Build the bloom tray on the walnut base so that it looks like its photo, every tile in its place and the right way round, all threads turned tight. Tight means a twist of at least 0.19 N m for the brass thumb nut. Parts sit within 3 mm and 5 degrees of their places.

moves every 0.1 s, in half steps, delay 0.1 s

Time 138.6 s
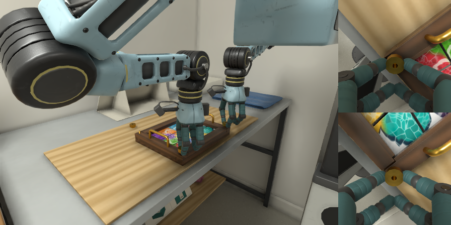C520 R555569412501600500497500600018t518483631i519517631m481506627r481493627e605496467 L514569369500600500497500600017t519517631i519484631m481494626r481506626e464506312

R493498477500648502500t500510497i500484494m500495498r500505498 L493498477500648500500t500488495i500518492r500494497e470454513
R486498480500648502500i500485494m500497498r500503498 L488498479500646500500t500488496m500505498r500495498e471452511
R484500482500648502500t500509497i500486495m500498499r500502499 L484498482500646500500i500517493r500496498
R481500488502648500500t500508497i500487495m500499499 L482498486500646500500t500489496m500504498
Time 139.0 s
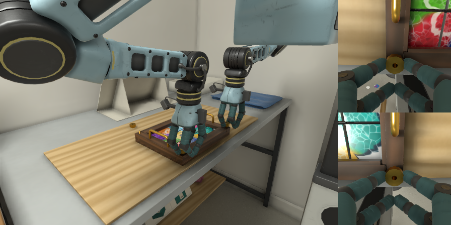C520 R553569409500600500576500564018t518483631i519517631m481506628r481493628e607503462 L512570365500600500576500565017t519517631i519483631m481494627r481506627e458499314

R479500491502646500500i500488496r500501500e502536470 L479498491500648500500i500516493
R478500497502646500500t500507498m500499500 L478498497500648500500m500503498r500497498
R478500501502648502500 L478498501500648500500i500515494
R479498508502648502500 L479498506500648500500
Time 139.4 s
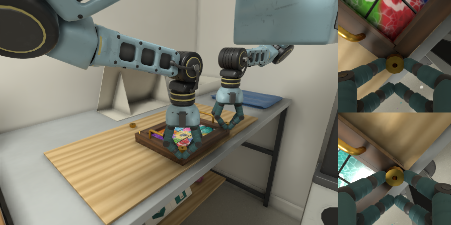C520 R549569408501600500595499470018t518483631i519517631m481507628r481492628e608511455 L508570364501600500596499471018t519517631i519483631m481494627r481506627e454489316

R482500512502648502500 L483498510500648500500i501517493m500504498r500496498
R486500516500646502500i500488496r500501500 L486498514500648500500e487456545
R490500517502636502500t500505499i500491497m500500499r500500499 L490498517500636500500t499491497i501515494e490458549
R495500505502560500500t500502500i500496499m500500499r500500499 L495498505500560500500t500497499i500506498m500501499r500499499e495478524
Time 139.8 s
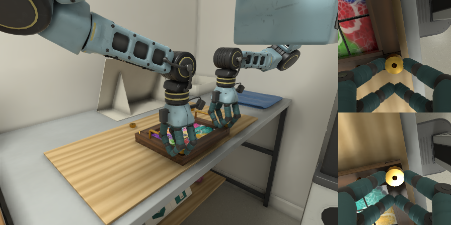C520 R546569410500600500538500407019t518483631i519518631m481507628r481492628e612517449 L505570367501600500538500408018t519516630i519482631m481494627r481506627e451482323

R503500492502466500500t500499500i500501500m500501500r500499500 L503498494500466500500t500501500i500499500m500499500r500501500
R508500483500394500500t500497500i500503500m500503501r500497501 L508498483500394500500t500503500i500497500m500497500r500503500
R514498482500366500500t500496500i500504500m500504501r500496501 L512498481500366500500t500503500m500497500r500503500
R518498484500360500500 L516498484500360500500
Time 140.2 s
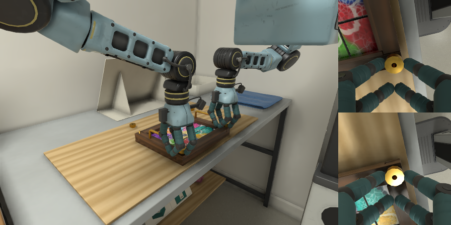C520 R546570409500600501562500421024t518480631i519520632m481508628r481491628e611516450 L505569365501600500562499422023t519519631i519480631m481492627r481508627e452483321

R521498488500358500500t500499500 L521500488500360502500
R523500495498358498500m500507501r500494501 L523500493500358502500m500495502r500505502
R524500499498358498500i500499500m500508502r500493502 L525500497500358502500m500493503r500507503
R524500503498360498500m500508502r500493502 L524500501500358500500m500492503r500508503
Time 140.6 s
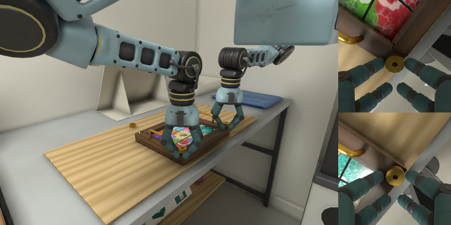C520 R550569407500600501600500506027t518478631i519522632m481515629r481485629e607509457 L509569364500600499600500507025t519520631i519479631m481487628r481513628e455492315

R523500507500360500500r500495501 L523500507502360500500m500494502r500506502e521538492
R521498511500360500500m500503501 L521500511500360500500
R518498514500360498500 L518500516500360500500t500501500m500497501r500503501
R514500518500360498500m500502500 L512500518500358500500
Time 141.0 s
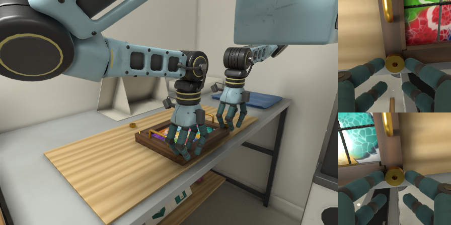C520 R554569409500600501561499579026t518478631i519521632m481520631r481480631e607502463 L513569366501600499561500579025t519521631i519479631m481481630r481519630e459499313

R510500519498358498500r500499501 L508498519500358502500m500498501r500502501
R504500521498358498500m500501500 L504498521500358502500
R499498522498358500500e483456524 L500500520500360502500
R495498522500360500500e477458521 L496500520500360500500
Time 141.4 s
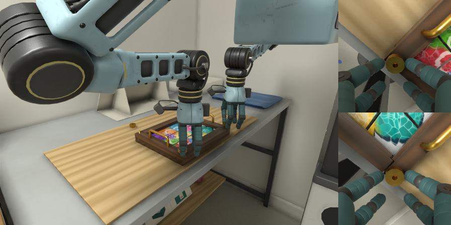C520 R555569413500600500480500598026t518478631i519521632m481521631r481479631e605495467 L513569369500600499480501598026t519521631i519479631m481480631r481520631e464506312

R490498519500360500500e471458521 L492500517502360500500
R486498514500360498500 L486500514502358500500
R484500512500364498500 L484500512500364502500
R487500509500402498500 L487500507500402500500
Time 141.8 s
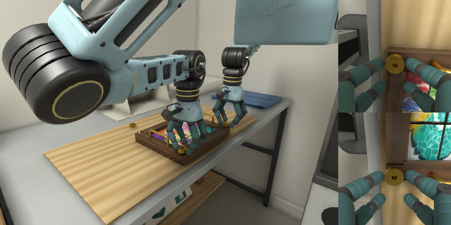C520 R553569416500600501414500550026t518478631i519521632m481521631r481479631e599488470 L511569372501600500413501549026t519521631i519479631m481480631r481521631e469512309

R494500503500448500500 L496500504500448500500
L500500500
hold
R502498498500500500500
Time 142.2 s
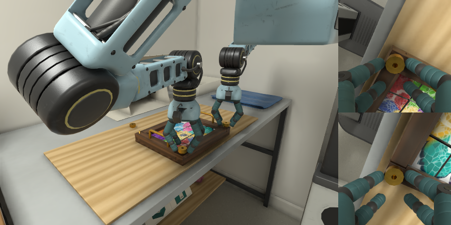C520 R552569417500600501404500529026t518478631i519521632m481521631r481479631e598486470 L511569373501600500404501528026t519521631i519479631m481480631r481521631e471513308

hold
R500498498500506500500t501506499i500494499m500495500r500506499 L500500498500506502500t500496500i500504500m500504500r500495500
R507500495500544500500 L506498497500544502500i500505500m500505500e484488512
R513500491500588500500t500505500m500495500r500505500 L513498493500588500500t500496500r500495500
R518500486500622500500t500506498i500490497m500492497r500509497 L518498488500624500500t500498500i500503499m500503499r500497499
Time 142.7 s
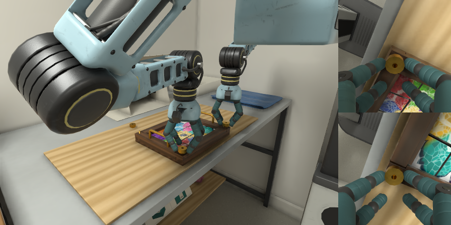C520 R552569416500600500409500542020t519482631i519518631m481517631r481483631e599488470 L511569373500600500409500541021t519519631i519482631m481483631r481517631e469511309

R516500484500636500500t500513495i500479491m500482492r500518492 L516500482500638500500t500491497i500515494m500514494r500486494
R513500479500640500500t500516492i500475488m500479489r500521489 L513500479500640500500t500484493i500526487m500523488r500477488
R509500477502642500500t500513494i500478490m500487494r500513493 L509500477500640500500t500484493i500526488m500521489r500479489
R503498476502642500500t500511495i500481492m500494497r500506497 L503498476500640500500i500525489m500513494r500487494
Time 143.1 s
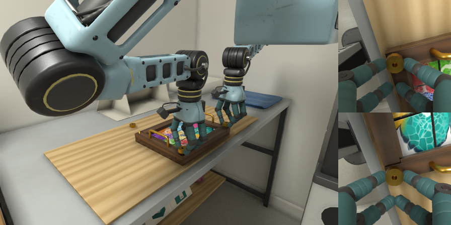C520 R554569414501600500458500591017t518483631i519517631m481506627r481495627e603493468 L513569371500600500458500591018t519517630i519483631m481494627r481506627e465508312

R499498476502642502500t500511496i500482492m500495498 L499498476500642500500t500486495i500523490m500511495r500488495
R495498477502642502500i500481492m500494497 L493498477500642500500r500489495
R490498479500642502500e507538477 L488498479500642500500t499487495i500522490m500510495r500490495e473454511
R486500482500640502500 L486498482498640500500t499488496i500520492m500509496r500491496
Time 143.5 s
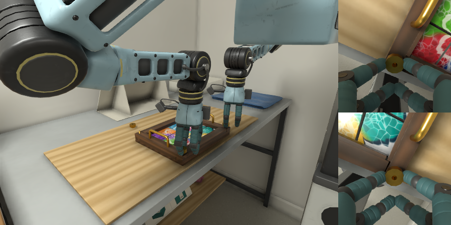C520 R555569410501600500541499591018t518483630i519517631m481506627r481494627e606500464 L513570367500600500541500591017t519517630i519483631m481494627r481505627e461502313

R482500486500640502500 L482500486498640500500m500508497r500492497
R481498490502640500500 L481500490500640500500t500489496i500518493m500507497r500493497
R479498493502642500500 L479500493500642500500r500494497
R478498499502642500500 L478498499500642500500t500490496i500516493m500506497r500495497
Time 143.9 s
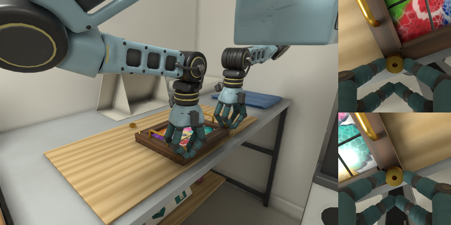C520 R551570408501600500598499518018t518483630i519517631m481506627r481494627e607509457 L510570364500600500598500519018t518517630i519483631m481494628r481506628e455492315

R477498503502642502500 L479498504500642500500t500490497i500516494m500505498e481454526
R481498508502640502500 L481498508500642500500t500491497i500515494r500496498
R482498512502640502500 L482498512500640500500
R486500516500640500500 L486500516500640502500
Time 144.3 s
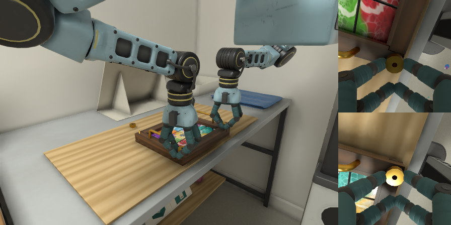C520 R548570408501600500584500446018t518483630i519517631m481506627r481494627e609513453 L507570365500600500585500447018t518517630i519483631m481494628r481506628e453486318

R490498517502630500500t500509497i500485494m500495498r500505498 L490500517500630502500t500493498i500512496m500503499
R497498506502554500500t500503499i500494498m500498499r500502499 L497498506500554500500t500497499i500505498m500501499r500499499
R503498492502460500500t500499500i500501500m500501500r500499500 L503498492500460500500t500501500i500499500m500499500r500501500
R510498483500388500500t500497500i500503500m500503500r500497500 L510500483500388500500t500503500i500497500m500497500r500503500
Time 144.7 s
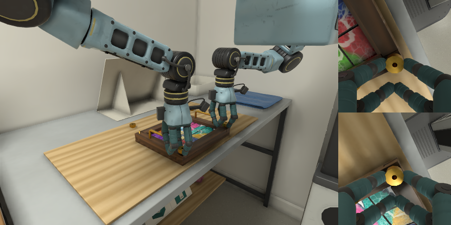C520 R546570411500600500531500405019t518483630i519518631m481507627r481494627e612517448 L505569367500600500532500405019t519518631i519482631m481493628r481507628e451482323

R514498482500358500500m500503500 L514500480500360500500t500503500i500497500m500497500r500503500
R520500484500352500500 L520500484500354500500e514540467
R523500489500352500500 L523500489500352500500e515538474
R525500495498354500500t500501500m500503501r500496501 L525500495500352500500t500499500m500493502r500507502
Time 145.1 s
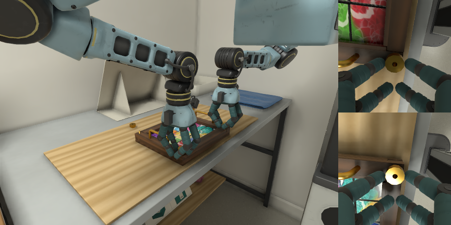C520 R548569408500600501591500458024t518480630i519521631m481510627r481491627e608512455 L507569364500600500591500458025t518521631i519479631m481490628r481509628e454489317

R526500499498354500500t500501500m500506502r500493502 L524500499500352500500m500491502r500509502
R526500505498352498500 L524500503500352500500t500500501m500491502r500509502
R523498509500352500500 L523500509500352500500t500501500r500506502
R521498513500352498500t500499500m500503501r500496501 L521500513500352502500m500497501r500504501
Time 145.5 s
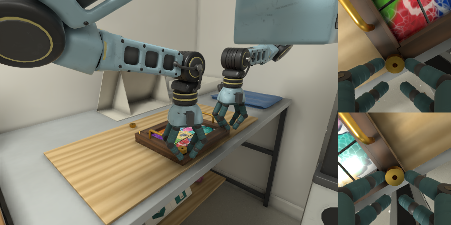C520 R552570408500600500594500534024t518481630i519521631m481514629r481486628e607506459 L511570364501600500594500534025t518520631i519479631m481483630r481517630e456495314

R516498516500354500500e488454533 L516498516500354502500m500498501
R512500520500354498500r500498501 L512498520502354502500
R505500523498354498500m500502501r500498501 L508500521502352500500e525536495
R501498522498352498500m500503501r500497501 L501500522502352500500
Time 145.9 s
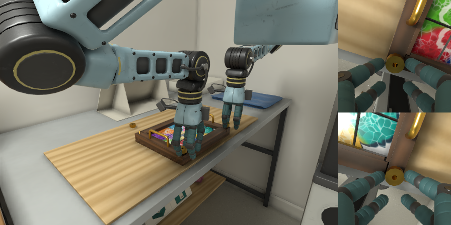C520 R555570411500600501522499598025t518480630i519521631m481517629r481483629e605497466 L513569368500600500521500598026t518521631i519479631m481480631r481520631e462504313

R497498522498352500500t500499501m500503501r500497501 L495500522500352500500
R492500519500352500500 L492500519500354500500
R486500518500352500500m500502501 L488500517500354500500
R482500514500354498500 L484500512500352502500
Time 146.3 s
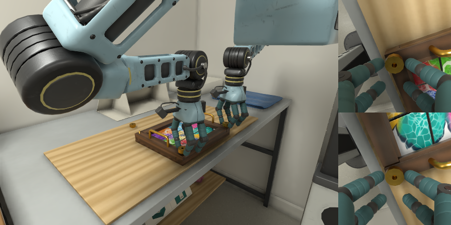C520 R554570415500600500437500578026t518479631i519521631m481519630r481480630e601490469 L513570372501600500437501578026t518521631i519479631m481479631r481521631e467510310

R481498510500364498500t500505500i500495500m500496501r500503501 L483500508500364502500t500496500i500505500m500504500r500496500
R492498503500442500500t500506500 L494500501500442500500
R506498497500538500500i500495500m500495500r500504500 L506500497502538500500t500496500i500505500m500504500
R517500490500612500500t500504498i500495498m500495498r500505498 L515498490502612500500i500504499m500503499r500497499
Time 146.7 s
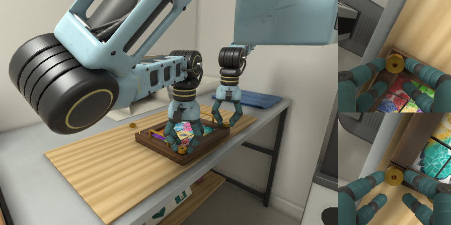C520 R551570417500600500403500525021t518481632i519518631m481518631r481482631e597486470 L510570373501600499403501524021t518519631i519482631m481482631r481518631e471513308

R520500486500640500500t500511495i500485494m500486494r500514494e534530488 L520500486502640502500t500490496i500516493m500514494r500486494
R516500482500646500500t501515493i500479490m500481490r500519491 L516500482500648500500t500483493i500527487m500524488r500476489
R513498477502648500500t500513495i500481492m500486494r500513494 L513500477500648500500t500483492i500527486m500522488r500478489e467464520
R507498475502648502500t500513495i500481492 L507498477500648500500t500483493i500527487m500514493r500486493
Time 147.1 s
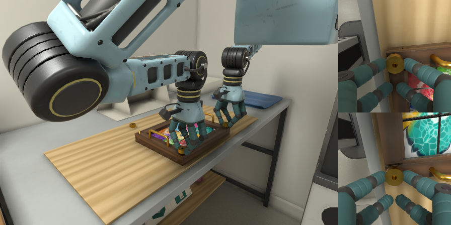C520 R554570414501600500454500589017t518483631i519517631m481505627r481494627e603493468 L513570371500600500454500589017t519517630i519483631m481494626r481506626e465508311

R503498474502648502500m500494498r500506498 L501498476500646500500t500484494i500525489m500512495r500489495
R497498475500648502500t500512496i500482493 L497498475500646500500t500485494i500524489m500511495
R493498477500648502500 L493498477498648500500m500510495r500490495
R486500480500648500500t501511496i500483493m500495498r500505498 L486498478498648500500t500487495i500522490m500509496r500491496
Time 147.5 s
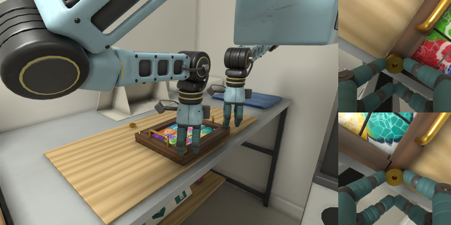C520 R555570411500600500530500595018t518483631i519517631m481505627r481493627e606499465 L513570367500600500530500595017t519517630i519483631m481495627r481506627e461503313

R484500484502648500500i500484494m500496498r500504498 L484498482500648500500i500521491m500508496r500492496
R481498488502648500500t501510497i500485494m500497498r500503499 L479498487500646500500t500488496i500520492m500507497r500493497e474450513
R479498491502648502500t500509497m500497499 L477498491500646500500t500489496r500494497
R478498497502646502500i500486495r500502499 L476498497500648500500i500519492m500506497
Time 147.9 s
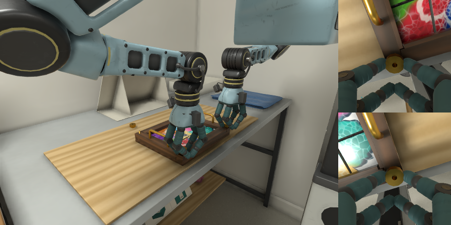C520 R551570408501600500597499525018t519483631i519517631m481506627r481493627e608508458 L510570364500600500597500526017t519517630i519483631m481494627r481506627e456493315

R477500503502646502500m500498499e507532471 L477498503500648500500
R479498508502646500500t500508497r500502499 L481498508500648500500i500518493m500505498r500495498
R482498512500648500500i500487495r500501499 L482498512500648500500t499489496
R486498516500648502500m500499499 L486498516500648500500i500517493e487454545
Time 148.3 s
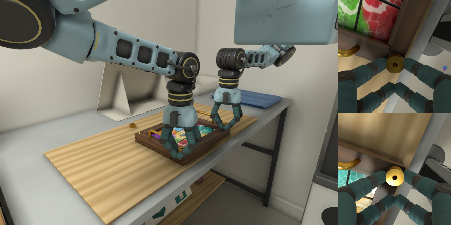C520 R547570408501600500581499441018t518483631i519517631m481506628r481493628e609514452 L506570365500600500581500441018t519517630i519483631m481494627r481506627e452485319

R490498517502638502500t500506498i500489496 L490498517500636502500t500492497i500514495m500504498r500496498e490456551
R497498506502560500500t500502500i500496499m500499500r500501500 L495498505500560502500t500497499i500505498m500502499r500499499
R503498492502466500500t500499500i500501500m500501500r500499500 L503498492500466500500t501501500i500499500m500499500r500501500
R508498483502394500500t500497500i500503500m500503501r500497501 L510498483500394500500t500503500i500497500m500497500r500503500
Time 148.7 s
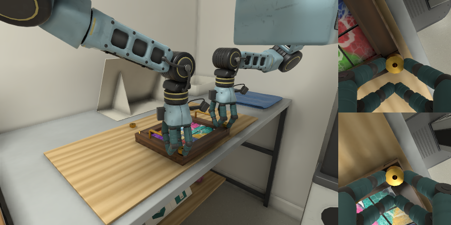C520 R546570411500600500528500404019t518483631i519518631m481506627r481492627e612517448 L505570367500600500529500404018t519518630i519483631m481494627r481507627e451480325

R514500482500366500500t500497499i500504499m500504500r500496500 L514498482500366500500t500503500i500497500m500497500r500503500
R518500484500358500500i500502499 L518500484500360500500
R521500488500358500500i500501500m500504500r500497500 L521500488500358500500m500498500
R523500495500358500500m500507502r500494502 L523500493502358500500t500499500m500493502r500506502
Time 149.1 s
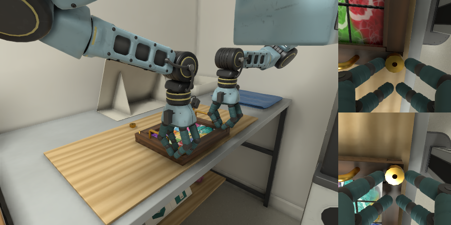C520 R548570408500600500589500454026t518479630i519521631m481510628r481489628e608512455 L507570364500600500589500454025t519521631i519479631m481491627r481510627e454489317

R525498497498360498500t500500501m500508503r500493503 L523500497500358500500m500491503r500508503
R526498503498360498500m500508503r500493503 L522500501500360500500t500500501m500491503r500508503e520540486
R523498507500360498500i500499500 L521500507500360500500r500506502e523540495
R521500513500360500500r500497501 L521500511500360502500e523540497
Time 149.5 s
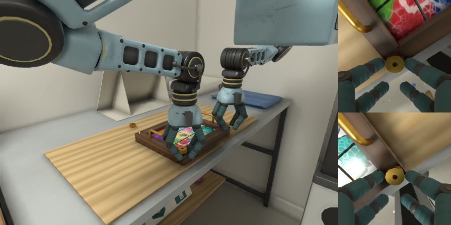C520 R552570408500600500593500537027t518479631i519522631m481518631r481482630e607505460 L511570364501600500593500537025t519521631i519479631m481482630r481517630e457496314

R516500514500358500500m500502500 L518500514500358502500e525542495
R514500518498358500500 L514500518502358502500m500498501r500502501e525540493
R510500519498358498500r500499500 L510498519502358500500m500498500r500501500
R504498521500360498500 L504500521502360500500r500501500
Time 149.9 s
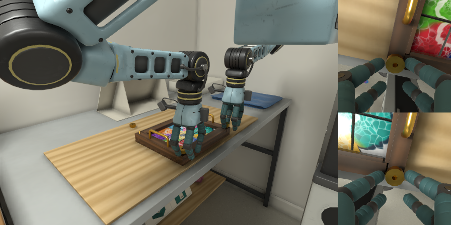C520 R554570410500600500543500590026t518479631i519521631m481520631r481480631e606500464 L513570367500600499542500591026t519521632i519479631m481480631r481520631e460501313

R499498522500360500500 L500500520500360500500
R493498521500360500500 L496500520500360500500
R490500519500360500500 L492498519500358500500
R486500514500360498500 L486500516500358502500
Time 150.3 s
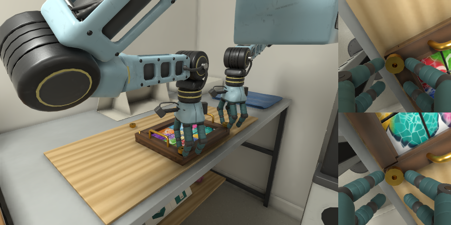C520 R554570414500600500450500587026t518479631i519521631m481521631r481479631e603491469 L513570371501600500450501587026t519521632i519479631m481479631r481521631e467509311

R484498512500364498500e460462515 L484500512500364502500
R487498509500402498500e468470512 L487500507502402502500
R494498503500448500500e481482506 L494500501502448500500
hold
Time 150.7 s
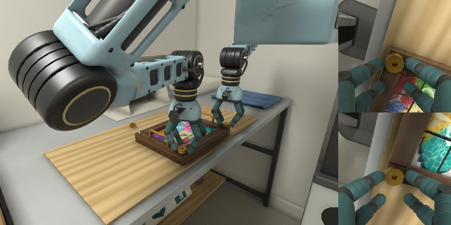C520 R552570417500600500405500533026t518479631i519521631m481521631r481479631e597486470 L510570373500600500405500532026t519521632i519479631m481479631r481521631e471513308

R502500498500496500500
hold
hold
R507498495500548500500t500505500i500495500m500496500r500505500 L509500495500548500500t500494499i500505500m500504500r500496500
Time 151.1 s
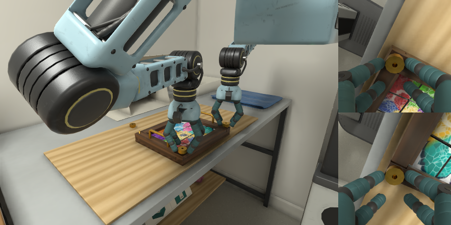C520 R552570417500600500404500529026t518479631i519521631m481521631r481479631e597486471 L510570373500600500404500528026t519521632i519479631m481479631r481521631e471513308

R513498489500596500500t500506500 L515500492500596500500r500495500
R518498484500630500500i500495500m500496500r500505500 L518498486500630500500i500505500m500504500e469474525
R516500482500638500500t500504499i500495499m500496499r500504499 L516498484500640500500t500499500i500502499m500501500r500499500e467470524
R513500479500640502500t500509496i500486494m500488495r500512495 L513498479500640500500t500492497i500512495m500509496r500491496e468466518
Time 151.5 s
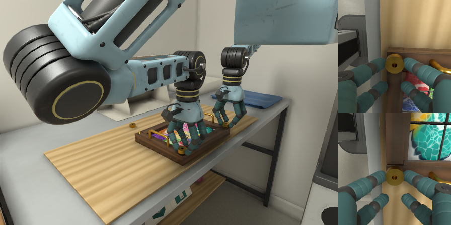C520 R554569415501600500441500581020t518482632i519518632m481517631r481485631e602491469 L513570371500600500441500581020t519518631i519481632m481483631r481516631e466509311

R509500479502642502500t500513494i500480491m500483493r500517492 L509498477500640500500t500486494i500521491m500518492r500482492
R503500476502642500500t500511495i500483493m500489495r500511495 L503498476500640500500t499484493i500523489m500519491r500481490
R499500476502642500500t500510496i500485494m500496498r500504498 L499498476500642500500t499485494i500523490m500513495r500487494
R495498477500642500500i500486494m500498499r500502499 L493498477500642500500t500486495i500521491m500507497r500493497
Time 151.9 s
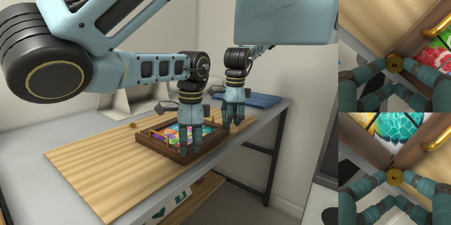C520 R555570411501600500523500597018t518483631i519517631m481507627r481494627e605498465 L513570368500600500523500597017t518516630i519483631m481494626r481505626e462503313

R490498479500642502500 L490498479500642500500m500506498
R486498482500640502500i500484494m500497499r500503499 L486498482500640502500t500487496i500520492r500494498
R484498486502640500500 L482498486500640502500t500488496i500519493m500505498r500495498e474454513
R481498490502640500500 L479498489500640500500i500518493m500504498r500496498
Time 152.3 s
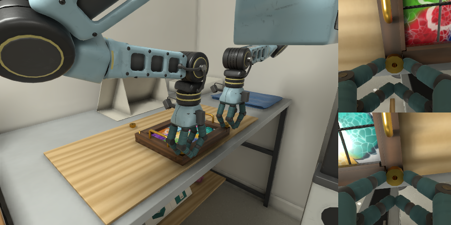C520 R552570408501600500588500547018t518483631i519517631m481507627r481494627e607505460 L511570365500600500588500547018t519517631i519483631m481493627r481506627e457496314

R479498493502642500500 L478498495498642500500t500490496i500516494m500502499r500497499
R478498499502642502500e507532473 L478498499498642500500t500491497i500514495m500501500r500499500
R479498504502642502500 L479498504500642500500i500513495m500501500
R481498508502640502500 L481498510500640500500t500492497m500500501r500499500
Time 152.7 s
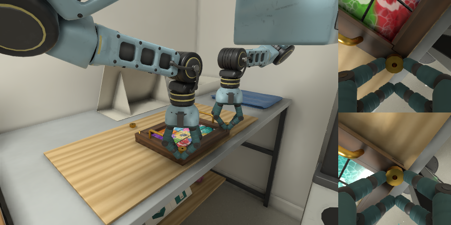C520 R549570408500600500593500463018t518483631i519517631m481507627r481494627e608512455 L507570364500600500593500464018t519517631i519482631m481493627r481506628e454488317

R482498512500640500500 L482498512500640500500i500513495r500500499e485454539
R486498514500640500500 L486498516500640500500i500512496r500501500
R490498515502626500500t500507498i500488496m500498499r500502499 L490498517500626500500t500494498i500509497m500500499
R498498504502544500500t500502500i500496499m500499500r500501500 L497498506500544500500t500498499i500503499m500500499r500499500
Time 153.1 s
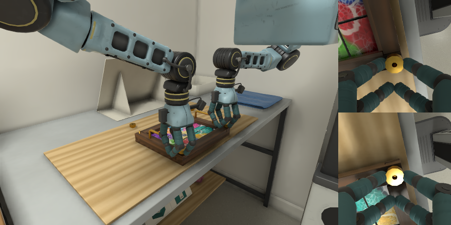C520 R546570410501600499544499410018t518483631i519517631m481507627r481494627e611515450 L505570367500600500544500410018t519517631i519482631m481492628r481507627e452483322

R503498490502452502500t500499500i500501500m500501500r500499500 L505498493500452500500t500501500i500499500m500499500r500501500
R510498483500382502500t500497500i500503500m500503500r500497500 L510498483500384500500t500503500i500497500m500497500r500503500
R514498482500358500500i500503500m500503500r500497500 L514498480500358500500t500503500i500496500m500496501r500504501
R520500484500352498500m500503500r500497500 L520500484500352500500
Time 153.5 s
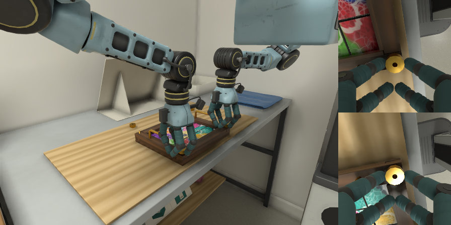C520 R547570408500600500573500432024t518480631i519521631m481509627r481492627e610514452 L506570365500600500573499432025t519521631i519480631m481490628r481509628e452485320

R523500491500352500500 L523500489500352502500t500501500i500499500r500502500
R527500495500352500500m500504501r500495501 L525500495500352502500m500495501r500506501
R526498499498354500500m500506503r500492503 L524500499502352502500m500493502r500508502e520542484
R524498505500354500500m500507503r500492503 L524500505502352500500m500493502r500508502
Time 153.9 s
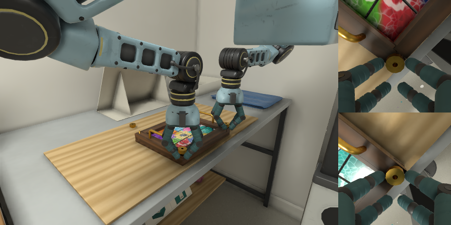C520 R550570407500600500600500504026t518480631i519521631m481512628r481488628e608510457 L509570364500600499600500504027t519521631i519479631m481486629r481513629e455491316

R523500509500354498500m500507503r500493503 L523500509502352500500m500494502r500506502
R518500514500352498500 L521500513500352500500
R516500516498352498500r500497501 L516500516500354500500
R512498521498352500500m500502500 L512500520500354500500
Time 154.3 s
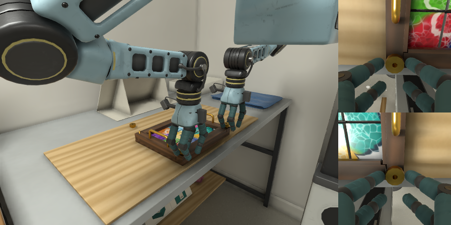C520 R554570410500600500550500586026t518480631i519521631m481520631r481480631e606501463 L513570366500600499550500586027t519522631i519479631m481480631r481520631e460501313

R508498521498354500500e487452529 L508500521502354502500
R501498522500354500500r500499500 L501500522502352502500e525536493
R495500522500354500500 L495500522500352500500
R489500521500352500500 L490498519500352500500
